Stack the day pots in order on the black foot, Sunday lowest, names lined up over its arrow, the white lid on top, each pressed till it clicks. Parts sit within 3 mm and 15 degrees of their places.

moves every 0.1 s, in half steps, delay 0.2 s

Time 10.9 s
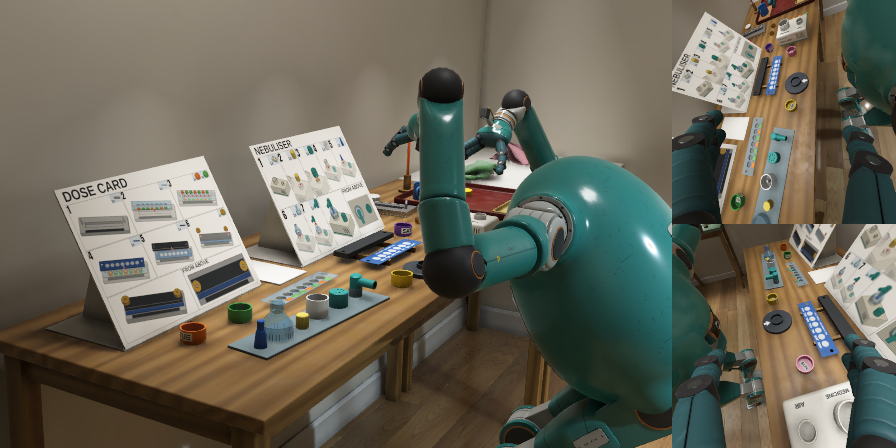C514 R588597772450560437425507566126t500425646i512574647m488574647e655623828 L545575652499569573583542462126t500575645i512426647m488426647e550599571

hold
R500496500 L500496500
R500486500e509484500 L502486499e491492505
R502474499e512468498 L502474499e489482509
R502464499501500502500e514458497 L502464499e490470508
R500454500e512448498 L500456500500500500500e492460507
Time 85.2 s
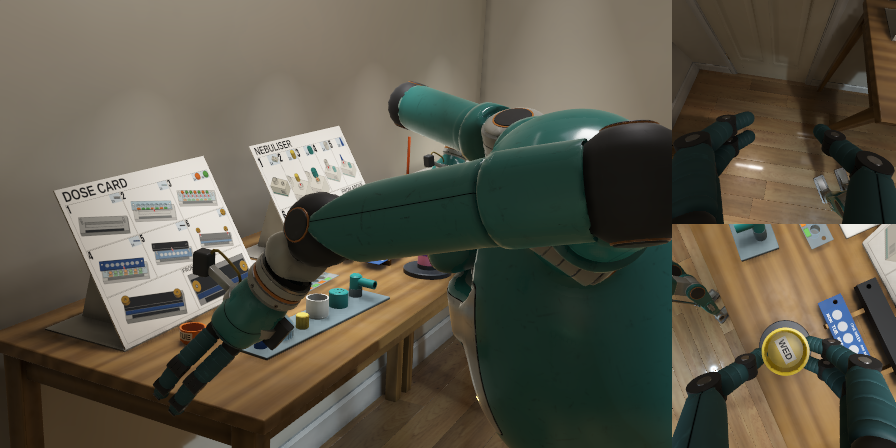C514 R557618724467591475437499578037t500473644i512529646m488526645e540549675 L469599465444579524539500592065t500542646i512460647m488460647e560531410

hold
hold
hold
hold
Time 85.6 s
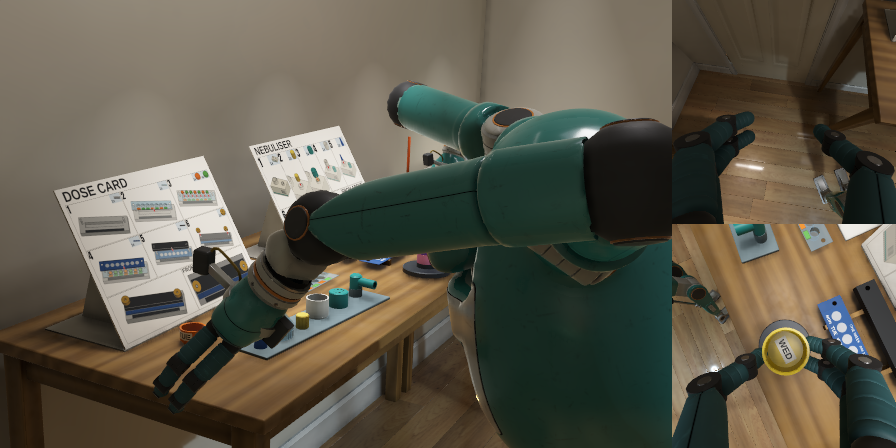C514 R557618724467591475437499578037t500474644i512529646m488526646e539549675 L469599465443579524539500592065t500542646i512460647m488460647e560531410

hold
hold
hold
hold
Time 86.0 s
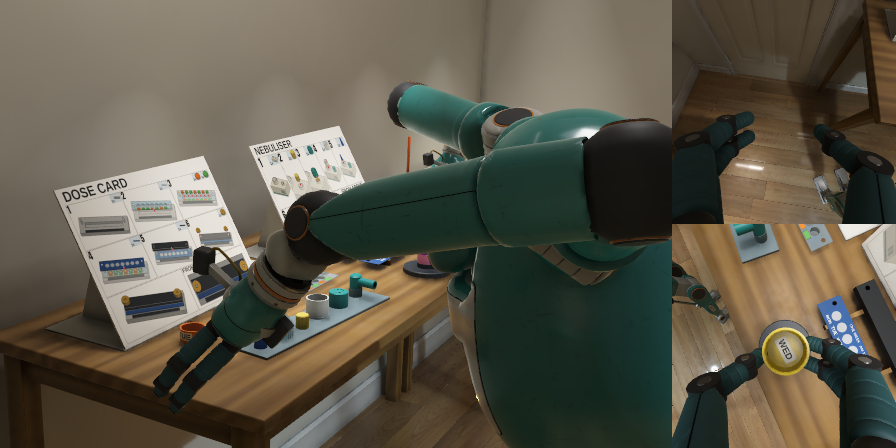C514 R557617724468591475437499578037t500474644i512529646m488526646e539549675 L469599465443579524539500592065t500542646i512460647m488460647e560531410

R500500500t500515495i500487497m500488497
R500504500t500501500i500499500m500499500
Rt500498500i500501500m500501500
R500500500t500498500i500503500m500503500
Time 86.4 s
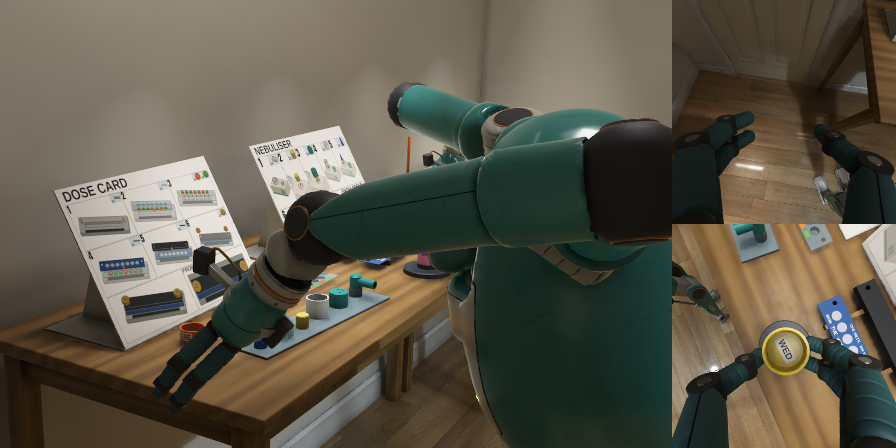C514 R557618724467591475438499578038t500473644i512530647m488526646e539549675 L469599465443579524539500592065t500542646i512460647m488460647e560531410

R500500500t500498500i500504500m500504500
R502496501t500493500i500508500m500509500
R511480509t500487500i500509500m500512500
R519462514500502500500t500489500
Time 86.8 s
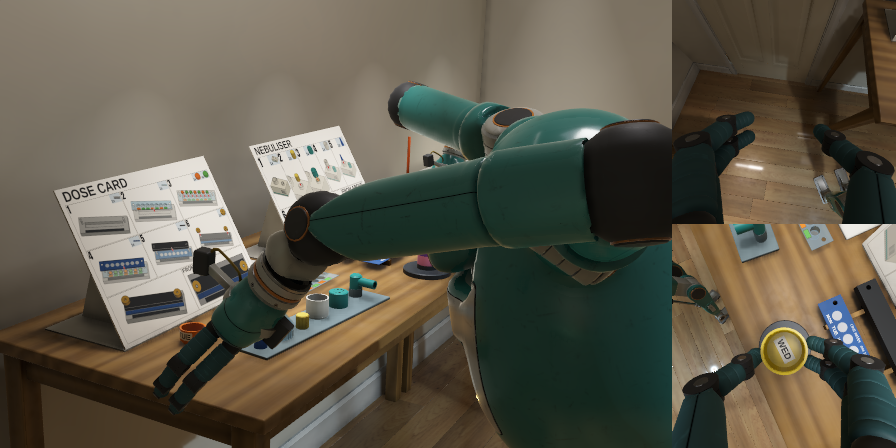C514 R557618724467591475437499578045t500469645i512533647m488529646e539549675 L469599465443579524539500592065t500542646i512460647m488460647e560531410

R518448510500504500500e516472503
R505444497500506500500t500498501e501456493
R473466466500510500500m500502501e463456473
R442492439500514500500e424472450
